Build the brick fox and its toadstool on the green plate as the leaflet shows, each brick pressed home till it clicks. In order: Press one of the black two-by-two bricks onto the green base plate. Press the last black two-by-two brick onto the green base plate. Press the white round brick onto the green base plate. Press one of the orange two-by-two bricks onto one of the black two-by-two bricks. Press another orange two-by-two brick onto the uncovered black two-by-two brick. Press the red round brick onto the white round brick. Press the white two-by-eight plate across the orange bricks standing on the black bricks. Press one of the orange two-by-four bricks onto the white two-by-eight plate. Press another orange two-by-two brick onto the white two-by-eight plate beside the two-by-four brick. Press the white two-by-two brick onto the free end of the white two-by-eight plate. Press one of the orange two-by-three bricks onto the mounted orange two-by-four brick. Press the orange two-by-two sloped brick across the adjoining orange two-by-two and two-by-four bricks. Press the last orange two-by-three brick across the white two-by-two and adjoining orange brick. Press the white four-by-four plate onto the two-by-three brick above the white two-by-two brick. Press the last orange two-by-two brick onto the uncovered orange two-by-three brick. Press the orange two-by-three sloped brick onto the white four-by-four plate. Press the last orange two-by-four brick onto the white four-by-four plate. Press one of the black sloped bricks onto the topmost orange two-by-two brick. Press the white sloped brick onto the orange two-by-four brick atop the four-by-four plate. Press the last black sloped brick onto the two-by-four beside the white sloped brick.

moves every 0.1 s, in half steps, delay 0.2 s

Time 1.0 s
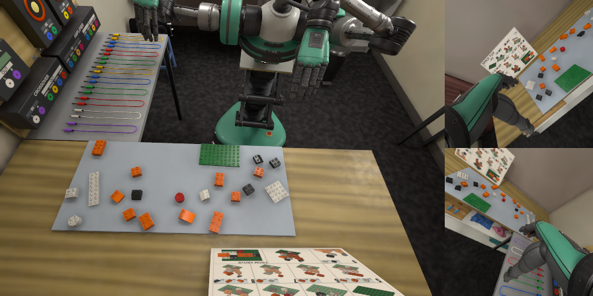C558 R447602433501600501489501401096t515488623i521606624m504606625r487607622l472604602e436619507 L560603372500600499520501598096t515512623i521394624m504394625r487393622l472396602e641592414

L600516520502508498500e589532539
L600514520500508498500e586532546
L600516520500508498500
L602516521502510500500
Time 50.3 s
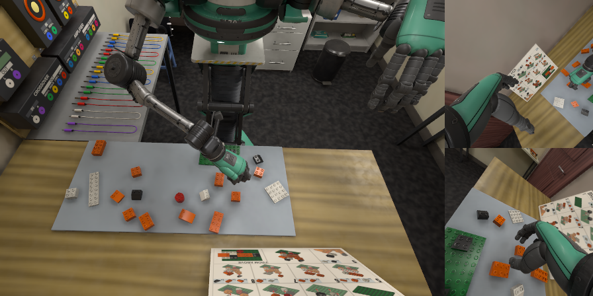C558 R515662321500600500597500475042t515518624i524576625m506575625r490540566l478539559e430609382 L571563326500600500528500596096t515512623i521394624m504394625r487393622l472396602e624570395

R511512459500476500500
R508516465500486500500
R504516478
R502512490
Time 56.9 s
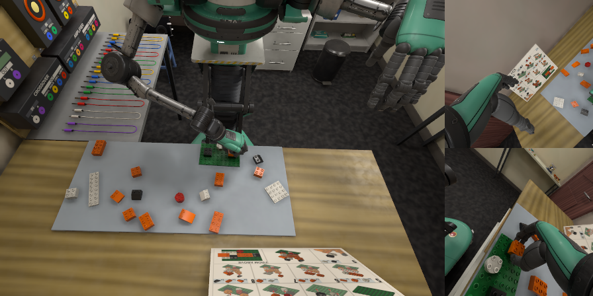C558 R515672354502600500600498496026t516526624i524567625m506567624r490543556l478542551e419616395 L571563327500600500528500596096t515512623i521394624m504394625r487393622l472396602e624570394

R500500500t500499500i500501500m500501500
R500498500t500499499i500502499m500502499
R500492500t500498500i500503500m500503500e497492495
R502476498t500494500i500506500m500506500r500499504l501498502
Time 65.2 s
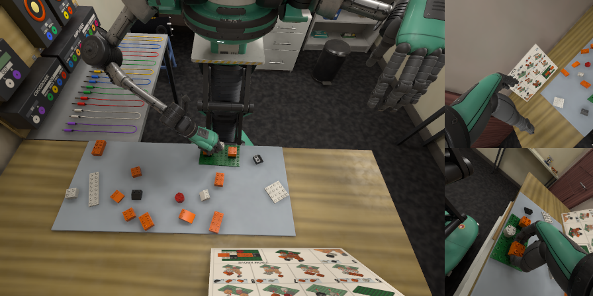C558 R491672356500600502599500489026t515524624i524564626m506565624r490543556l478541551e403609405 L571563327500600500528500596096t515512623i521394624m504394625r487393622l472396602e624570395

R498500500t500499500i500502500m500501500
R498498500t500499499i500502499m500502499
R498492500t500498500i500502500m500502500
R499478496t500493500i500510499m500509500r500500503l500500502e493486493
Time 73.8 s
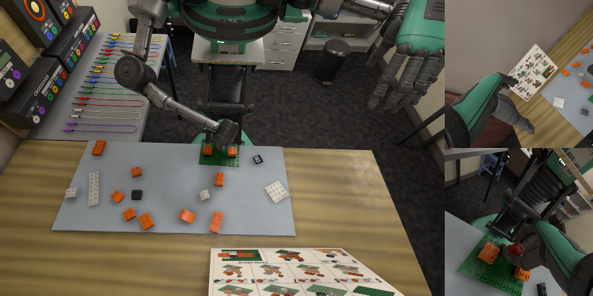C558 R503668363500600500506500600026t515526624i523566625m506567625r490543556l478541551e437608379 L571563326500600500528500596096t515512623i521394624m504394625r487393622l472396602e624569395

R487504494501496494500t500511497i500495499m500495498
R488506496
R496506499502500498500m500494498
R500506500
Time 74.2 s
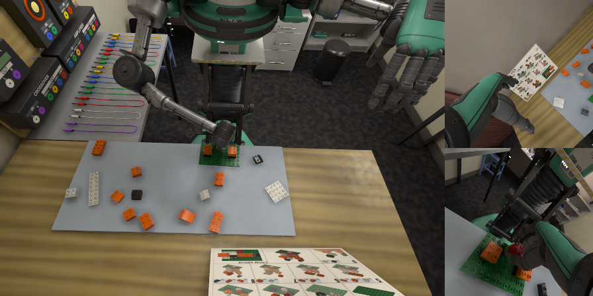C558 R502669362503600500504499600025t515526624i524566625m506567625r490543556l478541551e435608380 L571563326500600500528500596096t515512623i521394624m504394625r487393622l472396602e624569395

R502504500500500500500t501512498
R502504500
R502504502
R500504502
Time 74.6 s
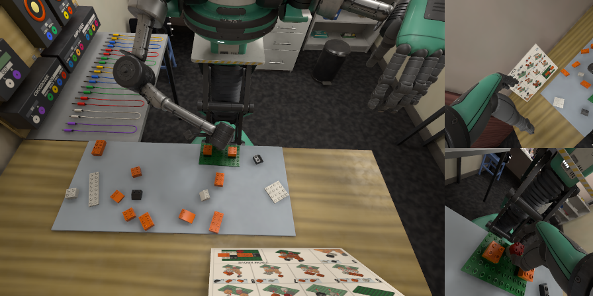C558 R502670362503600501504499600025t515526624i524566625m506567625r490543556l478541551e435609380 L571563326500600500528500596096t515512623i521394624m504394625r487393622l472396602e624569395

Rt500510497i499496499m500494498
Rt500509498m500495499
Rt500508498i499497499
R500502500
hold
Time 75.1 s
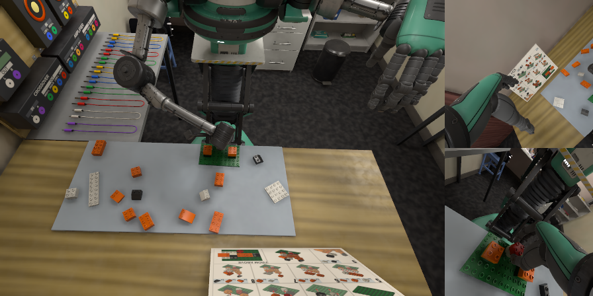C558 R502671362503600501504499600025t515526624i524566625m506567626r490543556l478541551e435609380 L571563326500600500528500596096t515512623i521394624m504394625r487393622l472396602e624569395

Rt500509498
R500508500t500510498i500496499m500495498
R500514500
R498518502
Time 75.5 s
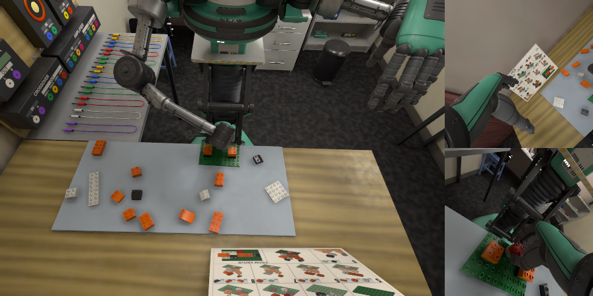C558 R502671362503600501504499600025t515526624i524566625m506567625r490543556l478541551e436609380 L571563326500600500528500596096t515512623i521394624m504394625r487393622l472396602e624569395

R498518502t500511497
hold
hold
Rt501512497m500494498
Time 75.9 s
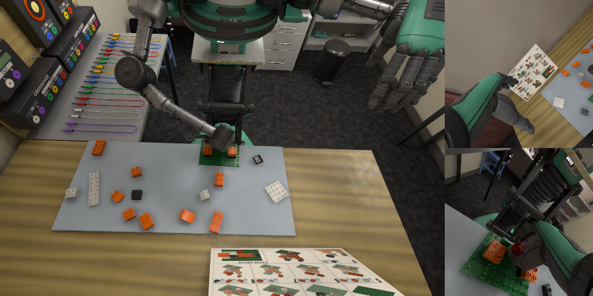C558 R502673362503600501504499600025t515526624i524565625m506567625r490543556l478541551e436610381 L571563326500600500528500596096t515512623i521394624m504394625r487393622l472396602e624570395

Rt501514497i499496499m500493498
Rt501511498i499497500m500495499
Rt500503500i500499500m500498500
R500500500t500499500i500501500m500501500
Rt500499500i500501500m500501500
R500498500t500498500i500502500m500502500
R500496500t500498500i500503500m500503500
R500490500t500494500i500507500m500506500r500499501l500499501
R500472500i500508500m500506500r500497503l501498503
R500454500t500496500r500498506l501498505
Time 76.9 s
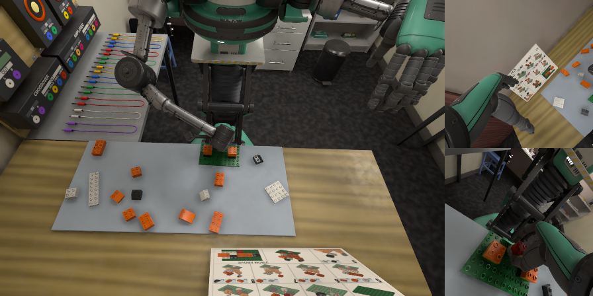C558 R502673362503600501504499600031t515523624i524568625m506570625r490543556l478541551e436609380 L571563326500600500528500596096t515512623i521394624m504394625r487393622l472396602e624569395

R501456494
R500472488500500502500r500500503
R503488470499502504500r500500502l500500502
R503498458499502506500r500500502
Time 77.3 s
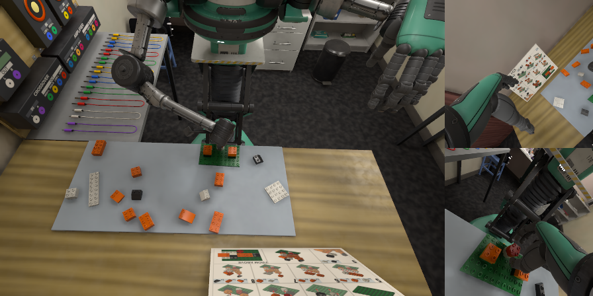C558 R502665361503600501504499600042t515518624i524575625m506575625r490540562l479539556e435607379 L571563326500600500528500596096t515512623i521394624m504394625r487393622l472396602e624569395

R503506468499502504500r500500502l500500502
R500514488r500500502
R500518500r500500502l501500502
R498520502r500500502
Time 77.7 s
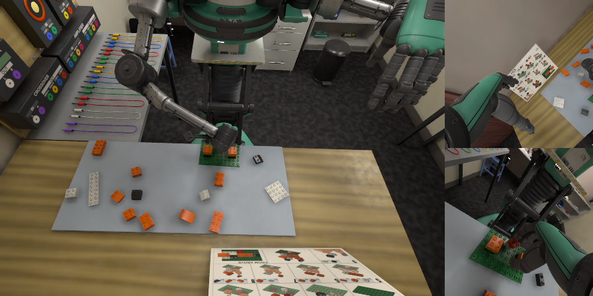C558 R502666355500600500506500600042t515518624i524575625m506575625r490540564l478539558e439606377 L571563326500600500528500596096t515512623i521394624m504394625r487393622l472396602e624569395

R498522502
R498524502i500501501
R498522500i500502501
Rm500502502
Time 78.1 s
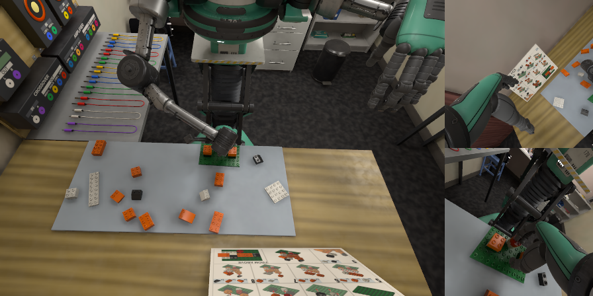C558 R502668355500600501505499600041t515518624i524574625m506574624r490540566l479539559e440607378 L571563327500600500528500596096t515512623i521394624m504394625r487393622l472396602e624569395

Ri500504501
Rm501503503
R498518500
R498508500i500505501
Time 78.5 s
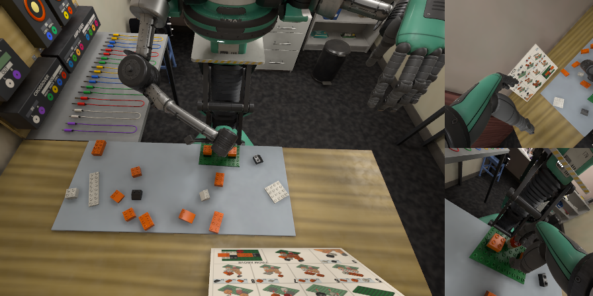C558 R502668355500600502505498600041t515518624i524573625m506574624r490540566l479539559e440607377 L571563327500600500528500596096t515512623i521394624m504394625r487393622l472396602e624570395

R498494500m501503503
R492480497496504501500m500503502
R485470495498508502500m500503501e474486496
R481470495498518500500i500499500m499500499
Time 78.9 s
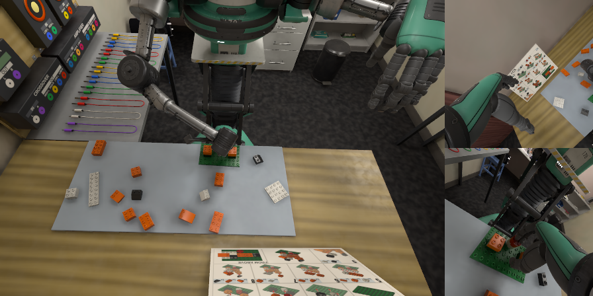C558 R502666355500600501506499600044t515518624i524578626m507577627r490540566l479539559e439606377 L571563326500600500528500596096t515512623i521394624m504394625r487393622l472396602e624570395

R479480493498528500500i500498500m500498499
R479488493500536500500m500498499
R481492493500538500500i500498499
R481494493500540500500
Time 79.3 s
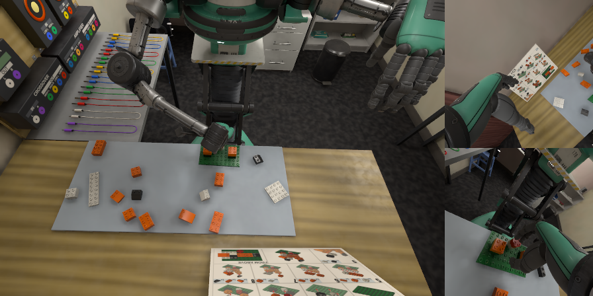C558 R497661353500600500525500597043t515518624i524576626m506576626r490540566l479539559e431605379 L571563326500600500528500596096t515512623i521394624m504394625r487393622l472396602e624570394

R481496493500540500500
R479496493500540500500
R477496492500540498500
R475496492500540498500
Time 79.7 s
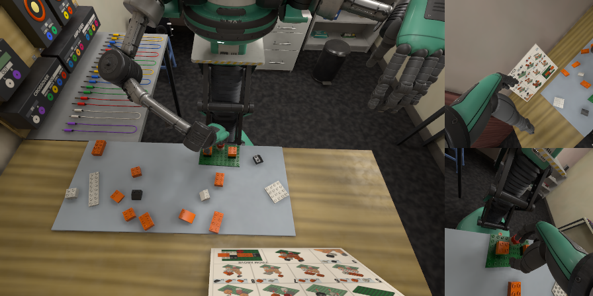C558 R494660352499600500551500586042t515518624i524575625m506576626r490540566l479539559e423606383 L571563326500600500528500596096t515512623i521394624m504394625r487393622l472396602e624570394

R475496492500538500500
R475496490500538500500e460492524
R473498490498540500500
R471498489498540500500
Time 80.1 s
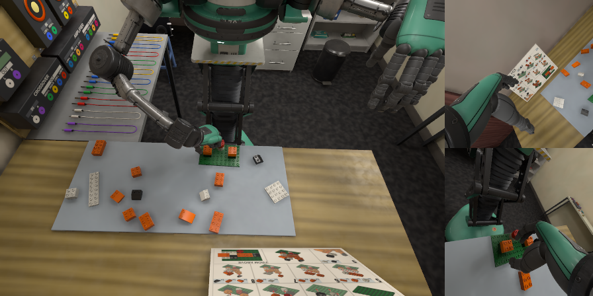C558 R488659349500600500576500565042t515518624i524575625m507576626r490540566l479539559e415606388 L571563326500600500528500596096t515512623i521394624m504394625r487393622l472396602e624570395

R469498489500540500500
R467498489500540500500
R467500489500538500500
R465500488500538500500
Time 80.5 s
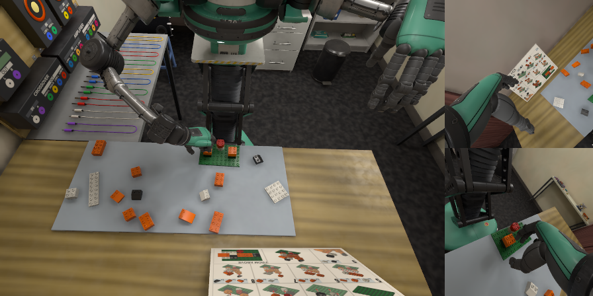C558 R482659347500600500590500543042t515518624i524575625m507576626r490540566l479539559e407604395 L571563326500600500528500596096t515512623i521394624m504394625r487393622l472396602e624570395

R464500486500540500500
R462502486498540500500
R462502486498540500500
R460502485500540500500
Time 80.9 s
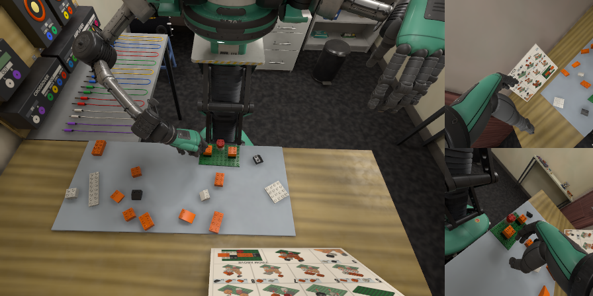C558 R474659344500600500599500512042t515518624i524575625m507576626r490540566l479539559e400603401 L571563326500600500528500596096t515512623i521394624m504394625r487393622l472396602e624570395

R460502485500538500500
R458502485500538500500
R458502485498540500500
R456502485498540500500
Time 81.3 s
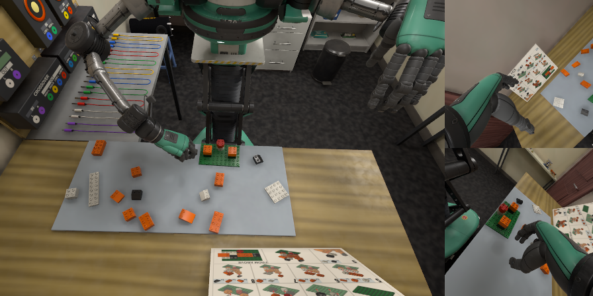C558 R466660341500600501599500487042t515518624i524575625m507576626r490540566l479539559e394600408 L571563326500600500528500596096t515512623i521394624m504394625r487393622l472396602e624570395

R456504485500540500500e478476525
R456502483500540500500
R456502483500538500500
R456504485500538500500
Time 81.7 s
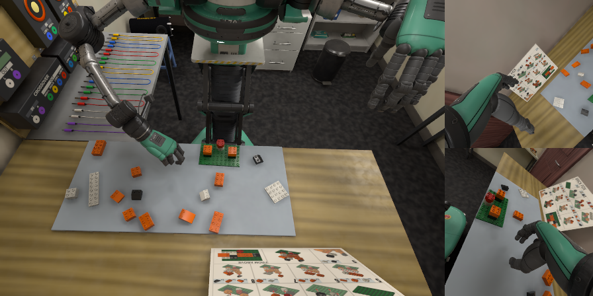C558 R457660338500600500591500459042t515518624i524575625m507576626r490540566l479539559e390595413 L571563326500600500528500596096t515512623i521394624m504394625r487393622l472396602e624570395

R456504485498540500500
R456502483498540500500
R456502483500540500500
R456502485500540502500
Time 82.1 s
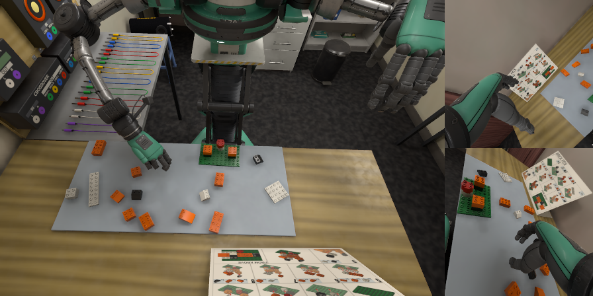C558 R447661334500600500573500432042t515518624i524575625m507576626r490540566l479539559e387592418 L571563326500600500528500596096t515512623i521394624m504394625r487393622l472396602e624570395

R456502485500540502500
R456504485500540500500
R456504483498540500500
R456502483498540500500
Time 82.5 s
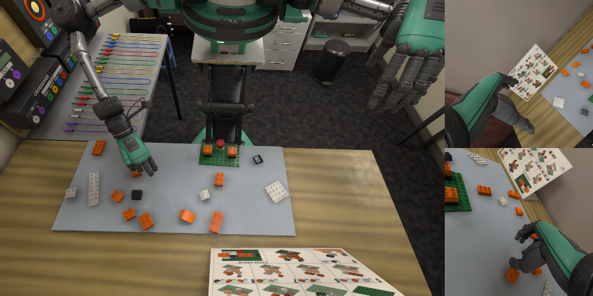C558 R439662331500600501554501416042t515518624i524575625m507576626r490540566l479539559e385590421 L571563326500600500528500596096t515512623i521394624m504394625r487393622l472396602e624570395

R458502483500540500500
R456502485500540500500
R456502485500540502500
R458504485500540502500
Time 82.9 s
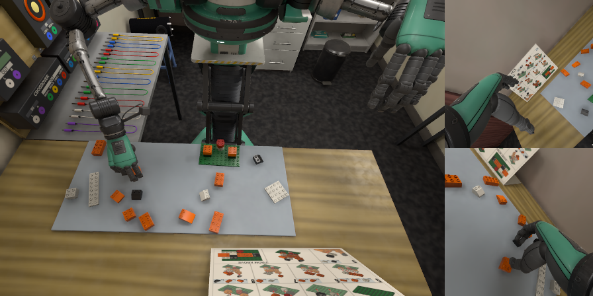C558 R430663327500600500527500404042t515518624i524575625m507576626r490540566l479539559e385589422 L571563326500600500528500596096t515512623i521394624m504394625r487393622l472396602e624570395

R460504485500540500500
R462502486498540500500
R462502486498540500500
R464504486500538500500
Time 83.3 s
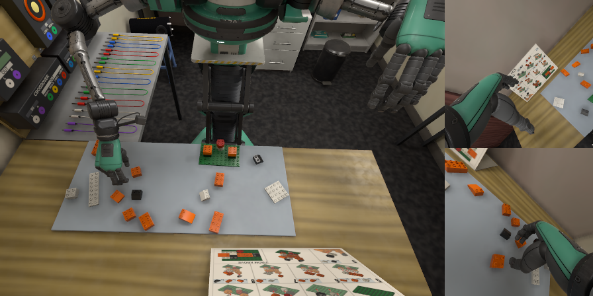C558 R421663324500600500498500400042t515518624i524575625m507576626r490540566l479539559e385591422 L571563326500600500528500596096t515512623i521394624m504394625r487393622l472396602e624570395

R464502486500538500500
R465504488500540500500e508512487
R467504489500540500500e508512485
R470502487500540502500
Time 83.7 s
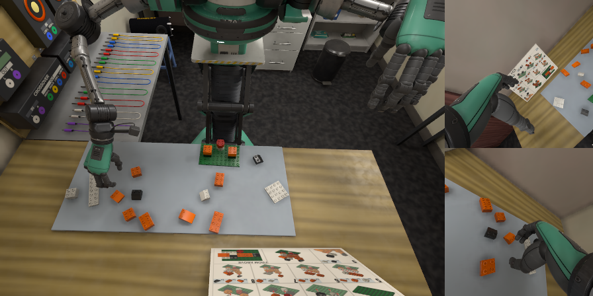C558 R412664321500600500467500406042t515518624i524575625m507576626r490540566l479539559e387594420 L571563326500600500528500596096t515512623i521394624m504394625r487393622l472396602e624570395

R471504489500540502500
R473504490500540500500
R473504492500540500500
R473502492500540500500
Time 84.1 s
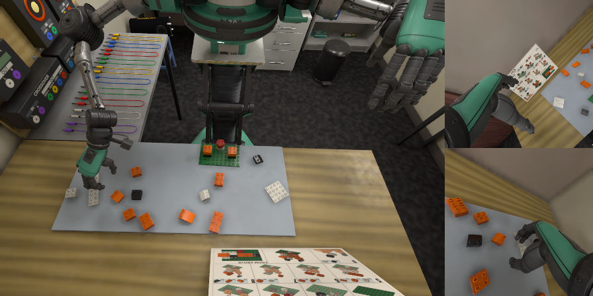C558 R407665319500600500444500417042t515518624i524575625m507576626r490540566l479539559e389598417 L571563326500600500528500596096t515512623i521394624m504394625r487393622l472396602e624570395

R475504492500540502500
R479504491500538502500
R479504491500538500500
R479504493500540500500
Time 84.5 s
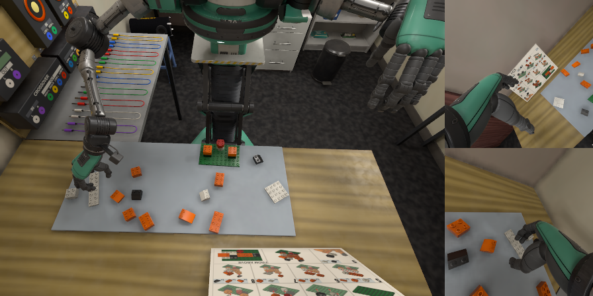C558 R402666317500600500422500437042t515518624i524575625m507576626r490540566l479539559e393602413 L571563326500600500528500596096t515512623i521394624m504394625r487393622l472396602e624570395

R479506495500540500500
R481506493500536500500
R479508493500532500500
R475510490500522502500
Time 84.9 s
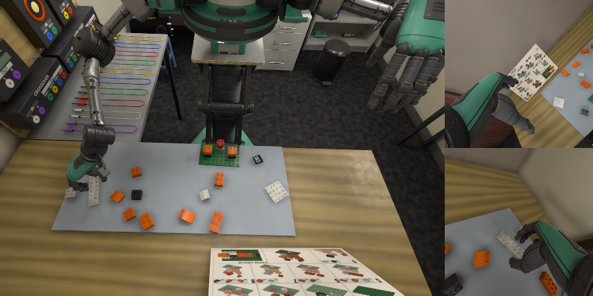C558 R397667315500600500408500461042t515518624i524575625m507576626r490540566l479539559e399606407 L571563326500600500528500596096t515512623i521394624m504394625r487393622l472396602e624570395

R475514492500514502500
R483512493
R490510496500502500500
R496506499
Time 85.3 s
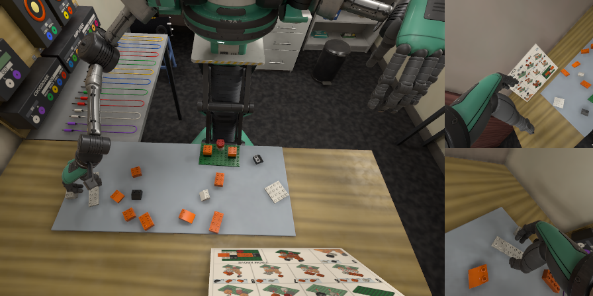C558 R393670313500600500404500472042t515518624i524575625m507576626r490540566l479539559e402607404 L571563326500600500528500596096t515512623i521394624m504394625r487393622l472396602e624570395

hold
hold
hold
hold
Rt500499500i500502501m500499499
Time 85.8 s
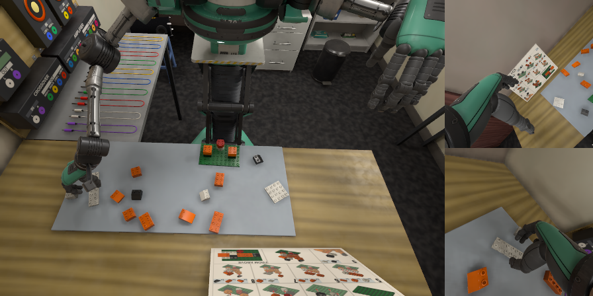C558 R392671313500600500404500472042t515518624i524576625m506575626r490540566l479539559e402608403 L571563326500600500528500596096t515512623i521394624m504394625r487393622l472396602e624570395

Rt500493501i498509502m499490495
Rt500482501i496516501m498477480
Rt501477500i495524499m499471461
Rt501478498i495521497m501479456
Rt500485497i495514497m501492471
hold
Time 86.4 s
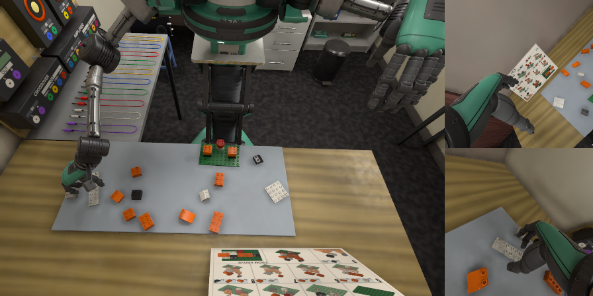C558 R392671313500600500404500472058t515499625i519597626m505547596r490540566l479539559e402608403 L571563326500600500528500596096t515512623i521394624m504394625r487393622l472396602e624570395

Rm500500496
Rt500499500
hold
R500500500t500510502i500491502
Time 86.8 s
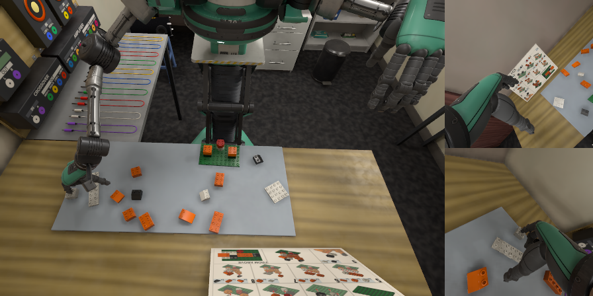C558 R392671313500600500404500472072t515487623i515606624m506544574r490540566l479539559e402607403 L571563326500600500528500596096t515512623i521394624m504394625r487393622l472396602e624570395

R500504498t500516502i500485502
R501506496t500512501i500484498
R501508494t500508498i500488493
R503510492500498500500t500508492i500489485
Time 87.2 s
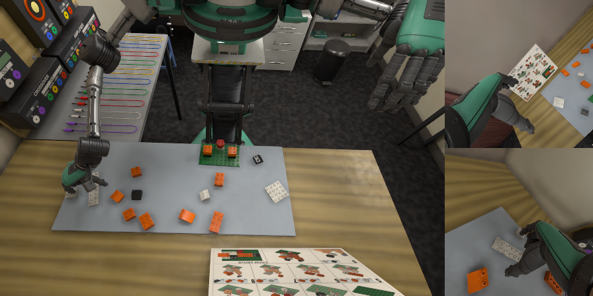C558 R392671313500600500404500472051t515501625i515591625m506544574r490540566l479539559e403608403 L571563326500600500528500596096t515512623i521394624m504394625r487393622l472396602e624570395

R503510492t500512485i501489485
R501510494t501511484i501491489
R501510492t501509489i501497496
R501512492t500504495i500498499
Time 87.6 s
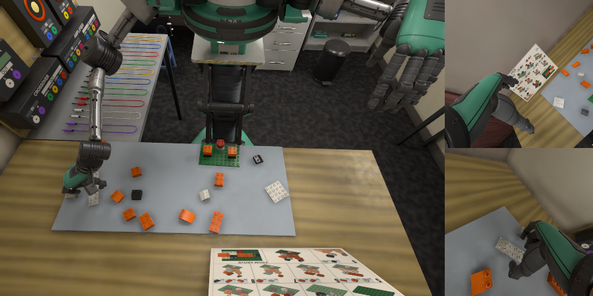C558 R392674311500600500404500472031t516514612i516576608m506544574r490540566l479539559e404609402 L571563326500600500528500596096t515512623i521394624m504394625r487393622l472396602e624570395

R501518494t500503498e505500493
R500526500t500501499i500497499m500500499r500500499e505500495
R500530502i500500501m501500500r500499500
R500528500i500501500r500499500
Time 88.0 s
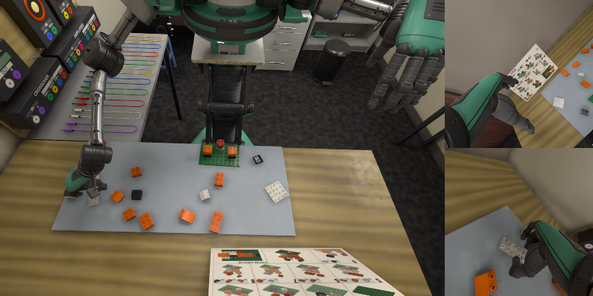C558 R393678310500600500404500472025t516519606i516574607m506544574r490540566l479539559e406609400 L571563326500600500528500596096t515512623i521394624m504394625r487393622l472396602e624570394

R502526500m500500501r500500501
R500518500500498500500
R500512502
R500506500
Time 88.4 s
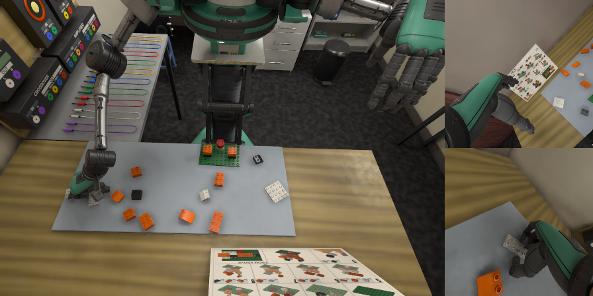C558 R393683310500600500404500471026t516519606i516575607m506544575r490540566l479539559e408610399 L571563326500600500528500596096t515512623i521394624m504394625r487393622l472396602e624570395

R500504500
hold
Rt501500500i500500501
hold
Rt500503500i500497501
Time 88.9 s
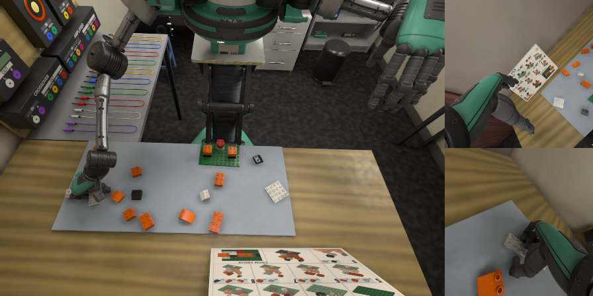C558 R392684310500600500404500471026t517519606i516575607m506544575r490540566l479539559e408611399 L571563326500600500528500596096t515512623i521394624m504394625r487393622l472396602e624570395

Rt500504500i500495500
Rt500504500
Ri500495500
Ri500495500
Rt500501500
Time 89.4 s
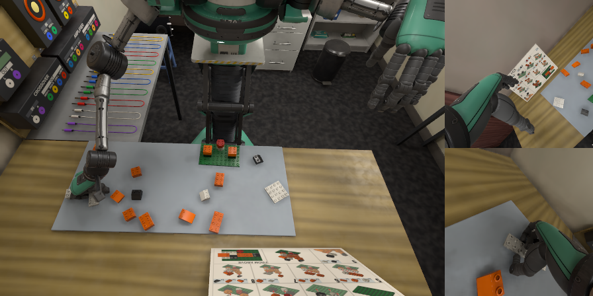C558 R392684310500600500404500471020t517522606i517571607m506544575r490540566l479539559e408611399 L571563326500600500528500596096t515512623i521394624m504394625r487393622l472396602e624570395

Rt500503500i500496500
Rt501504500i501496500
Rt501500500i500500501
Rt500502499i500497499m500500499r500500499
Rt500505498i501495498m500500497r500500497l500500497
Rt500507498i501493497
Rm500500497r500500497l501500497
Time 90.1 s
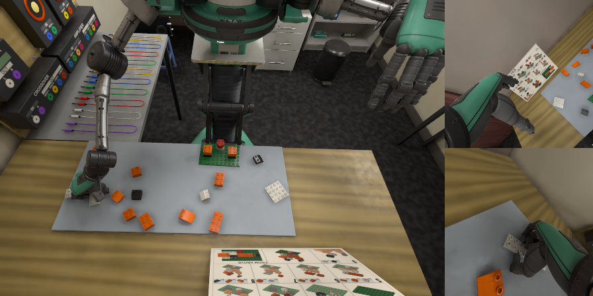C558 R393684310500600500404500471016t517525606i517567607m506544574r490540565l479539559e408611399 L571563326500600500528500596096t515512623i521394624m504394625r487393622l472396602e624570395

Rt500507498i501492497m500500497r500500497l501501497
Rm500500497r500500497
Rm500500497r500500497l500500498
Rm500500497r500500497l500500498
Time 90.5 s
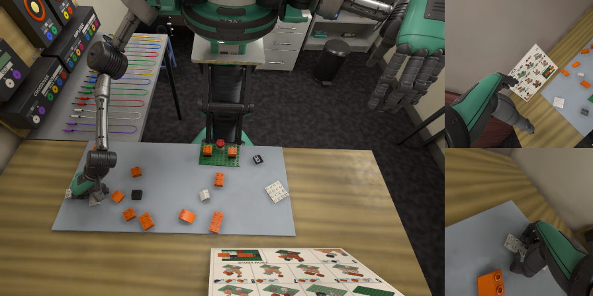C558 R393684310500600500404500471016t517525606i517568607m506544570r490540562l479540555e408611399 L571563326500600500528500596096t515512623i521394624m504394625r487393622l472396602e624570395

hold
R500500502m500500497r500501497l500501498
R500498502
R500494500m500500497
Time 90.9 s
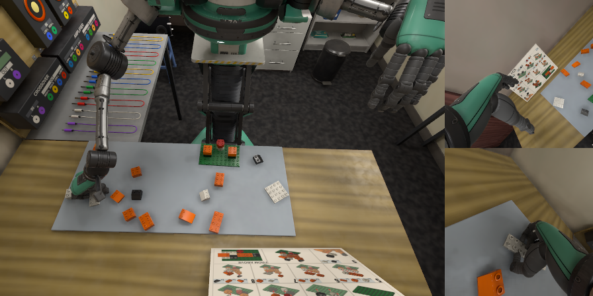C558 R393684310500600500404500471016t517525606i517568607m506544566r490540558l479540553e408611399 L571563326500600500528500596096t515512623i521394624m504394625r487393622l472396602e624570395

R500486500
R502478500m500501498r500501499l500501499
R510468504
R521460507500494500500
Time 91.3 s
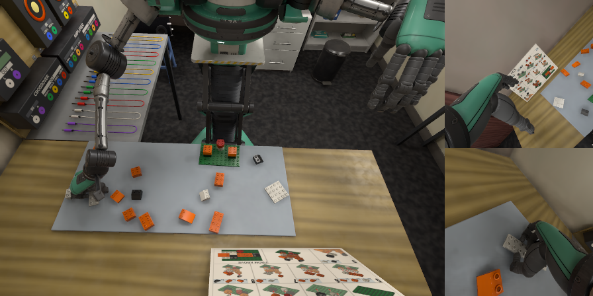C558 R393681310500600500404500471016t517525607i517567607m506544563r490541557l478541552e407610400 L571563326500600500528500596096t515512623i521394624m504394625r487393622l472396602e624570395

R538460514500482500500r499501499
R557464521500472500500
R576468529500466498500
R590470533500464498500
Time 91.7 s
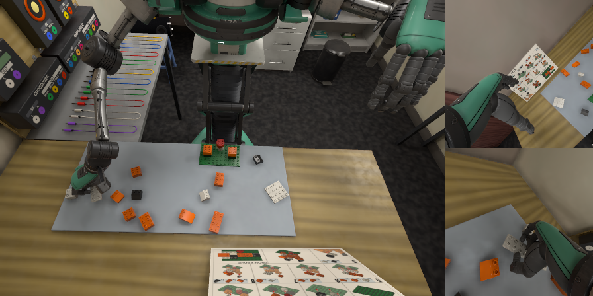C558 R401674313499600500408500460016t517525607i517567607m506545563r490542556l478542551e402608405 L571563326500600500528500596096t515512623i521394624m504394625r487393622l472396602e624570395

R598474536500464500500e480492523
R603480537500468500500e488494514
R605484539500472500500
R605488539502474498500
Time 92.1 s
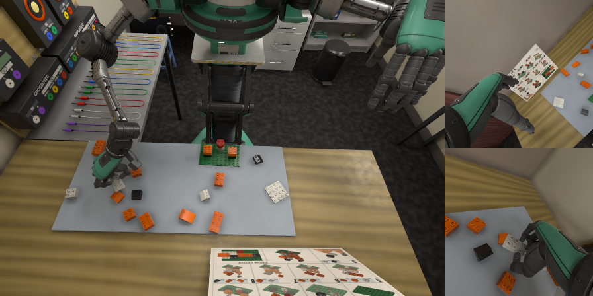C558 R421668321500600499421499439016t517525607i517567607m506545563r490542556l478542551e398607410 L571563326500600500528500596096t515512623i521394624m504394625r487393622l472396602e624570395

R605488539502474498500
R605488537500474500500
R605488537500476500500
R605490539500476498500e525518486
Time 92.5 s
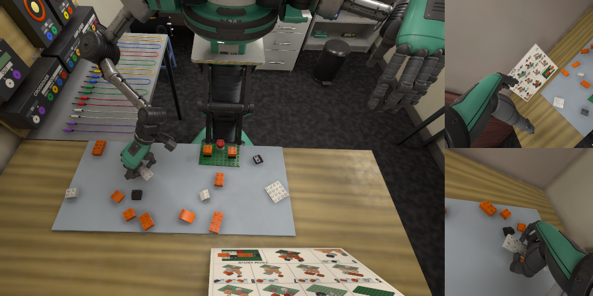C558 R443665329500600500434500425016t517525607i517567607m506545563r490542556l478542551e400610410 L571563326500600500528500596096t515512623i521394624m504394625r487393622l472396602e624570394

R605488539500476498500
R603488539500476500500
R605488539502474500500
R605490539502474500500
